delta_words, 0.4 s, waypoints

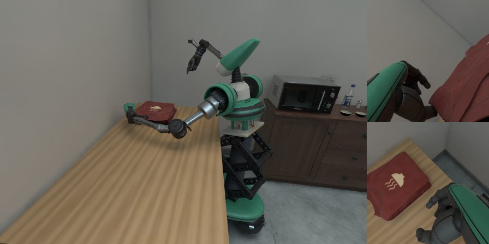R 57 268 1507, -26 73 -63, -33 54 77, 27, tips 15 18 124, 15 76 125, 6 43 74, -10 40 66, -21 39 59. L -370 561 1364, -35 62 71, 8 77 -63, 20, tips 15 -22 124, 15 -71 125, 6 -43 74, -10 -40 66, -22 -39 60. Base. Camera 1434, 2 42 91, 100 -4 0

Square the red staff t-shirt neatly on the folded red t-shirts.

R right 0 tipaway 0t500500500i500500500m500500500r500500500l500500500 L right 3 down 1 tipnear 2 ccw 5 tipleft 4 close 1t500501500i500499500m500500499r500501500l501499499 B500500500
